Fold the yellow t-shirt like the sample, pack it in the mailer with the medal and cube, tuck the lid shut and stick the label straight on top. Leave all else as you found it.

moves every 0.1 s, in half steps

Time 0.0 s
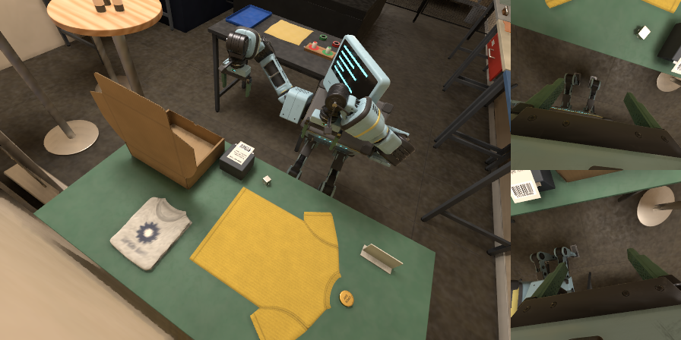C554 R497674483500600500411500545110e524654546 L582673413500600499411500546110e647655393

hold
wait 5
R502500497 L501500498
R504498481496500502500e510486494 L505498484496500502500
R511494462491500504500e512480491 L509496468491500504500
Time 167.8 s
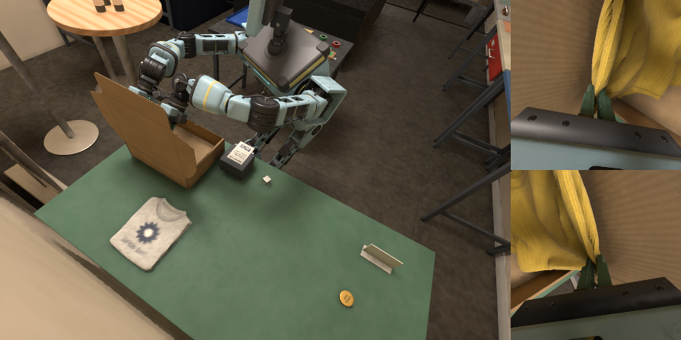C554 R402675419465571439464430439007e435649527 L433674402464571440536570562007e521631399

R501510503 L502510501
R503512506 L503512506
R504514509500500500500 L503514506501500498500
R505516507503500499500 L505514507
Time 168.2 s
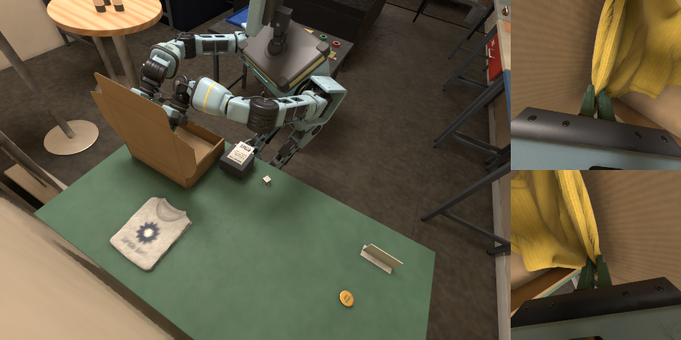C554 R403678420465571439464430439007e435650529 L434677403465572440536570562007e521632399

R504518509 L507516509
R506520510501500498500 L507518509503500499500
R506522513502500497500 L506520510504500498500
R508522514504500498500 L506520513504500498500
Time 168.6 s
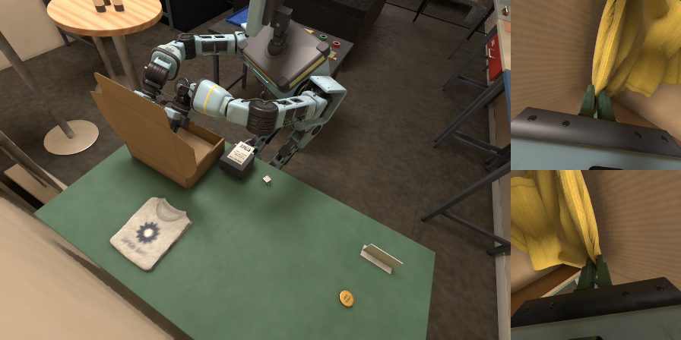C554 R404682422466573440463431438007e434652531 L435680405465573441537568563007e520634399

R510522515504500498500 L508520514504500498500e499500502
R509524517505500499500 L511522516504500498500
R509524519506500497500 L511524520504500498500
R512526523506500497500e495500513 L512526523506500497500
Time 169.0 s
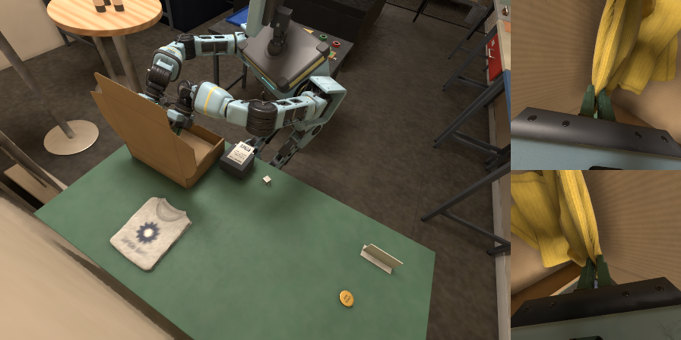C554 R406687427467576444461435435007e433654533 L437686409467576444538565566007e520635399

R514528524507500495500 L514526524507500495500
R514528527507500495500 L515528525509500493500
R516528528509500493500 L516528528510500494500
R515530530510500494500 L516528528510500494500
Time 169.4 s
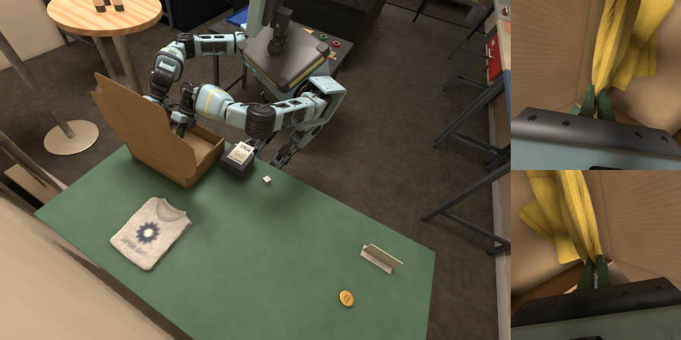C554 R409694433470580448459441431007e432655537 L441692415470581449541559570007e519638398

R515528530510500494500 L517528526510500494500
R518528529510500494500 L516528528510500494500
R516526528510500494500 L516526528510500494500
R514524527510500494500 L514524527509500493500
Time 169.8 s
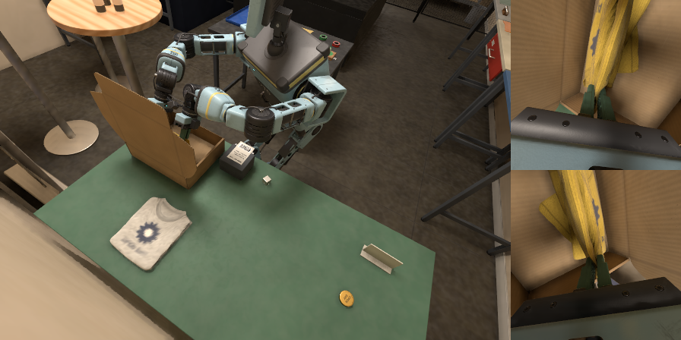C554 R413699439474585455457447427007e431657541 L444698421474586456543552574007e519641398

R514524524510500494500 L515524525509500493500
R515524522510500494500 L514522524509500496500e497508501
R513520521509500493500 L511520520509500496500e501504498
R511518520507500495500 L510518518507500495500
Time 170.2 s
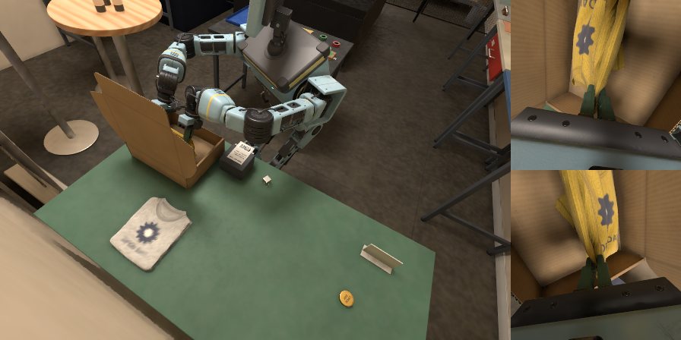C554 R416704444477589460455454423007e431658542 L447702426477589461545545577007e518643398

R509518519507500495500 L510518518507500495500
R510516515507500495500 L511516516507500495500
R508514514507500495500 L510516515507500495500
R508514514506500497500 L508514514506500497500
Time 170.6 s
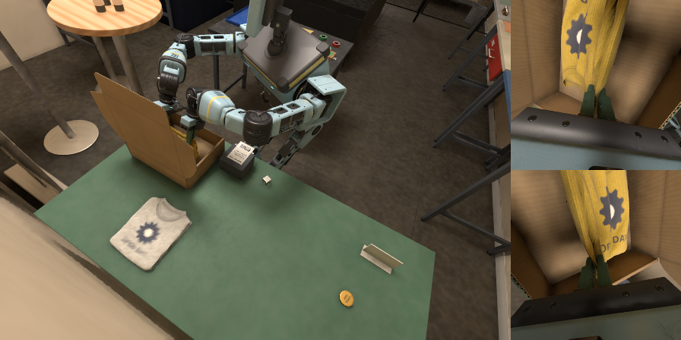C554 R418708447480592465454460421007e431659543 L449706429480592466547540579007e518646398

R506514513506500497500 L506512513506500497500
R507512511506500497500 L507510511506500497500
R506510510505500499500 L507510509505500496500
R503506506 L504506505
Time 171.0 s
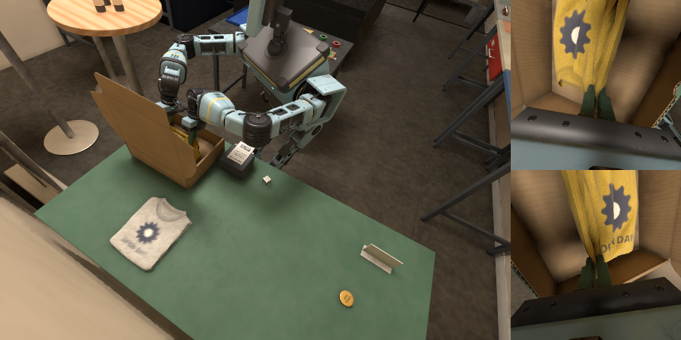C554 R419710450482593469453464419007e431659544 L450708431482593469548536580007e518647398

R501502503501500498500 L501502503
hold
hold
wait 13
R502504504502502501500 L502504504502498501500
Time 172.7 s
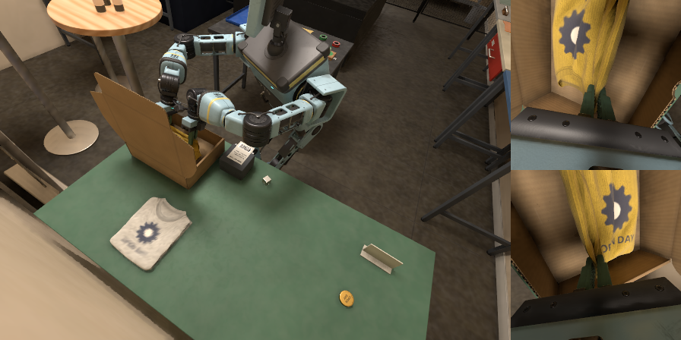C554 R419710450482593469453464419007e431659544 L450708432482593469548536580007e518648398

R505506507503502499500 L504506505503498499500
R507508509504500498500e499494502 L505508507503500499500
R507510509 L507510509504500498500
R506510510503500499500 L508512510504500498500
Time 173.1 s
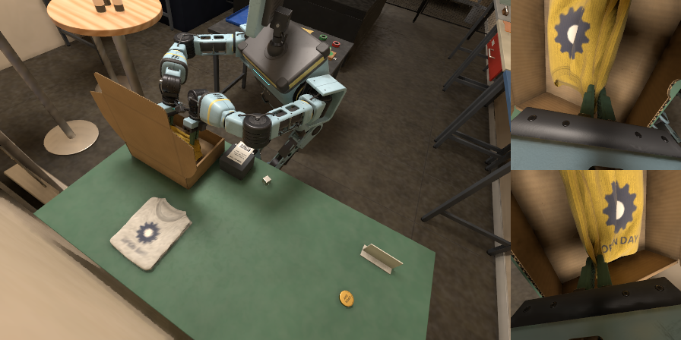C554 R421712452483594471452466419007e431659545 L452710433483594471547533582007e518649398

R507510511505500499500 L506510510504500498500
R507512511506500497500 L507510511505500499500
R509512512 L507510511505500499500
R508510514504500498500 L508510510504500498500
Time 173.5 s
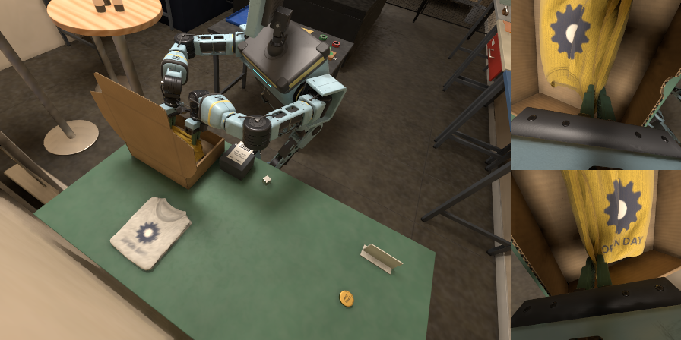C554 R423714454484595474452469418007e430660546 L453713436484595474548530583007e518651397

R508508514505500496500 L509508512505500496500
R509508512506500497500 L509508512505500496500
R507506511505500499500 L507508511504500498500
R507504511504500498500 L507506511504500498500
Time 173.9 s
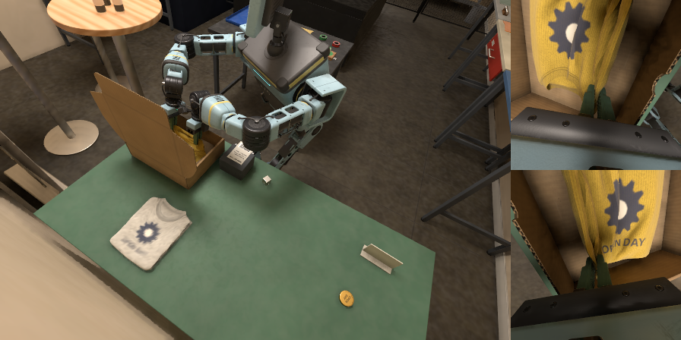C554 R424716456486596477451473417007e430660546 L455714438486596477548527583007e518652398

R506504513504500498500 L507502511504500498500
R506504510504500498500 L506502510504500498500
R506504510504500498500 L505502507504500498500
R507504509504500498500 L506504506504500498500e500498500
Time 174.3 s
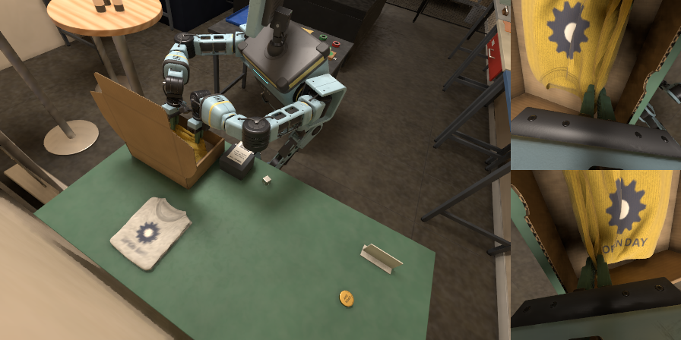C554 R426717459488597480451476416007e430660547 L456715440488597480549524584007e518653398

R505502507 L506502506e500498500
L502500504503500499500e500500500
Le500500500
hold
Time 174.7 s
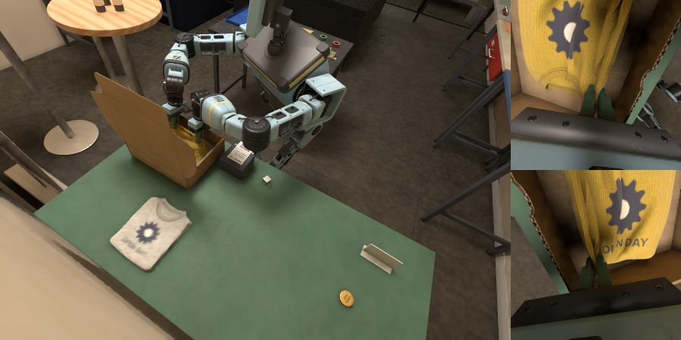C554 R426717460488597480451477416007e430660548 L457715441488598481549522584007e518653398

hold
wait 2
R501502503506500497500 L502502501504500498500
R501504503509500493503 L502504504505500496505
R501504503509500493500 L502504504507500495500
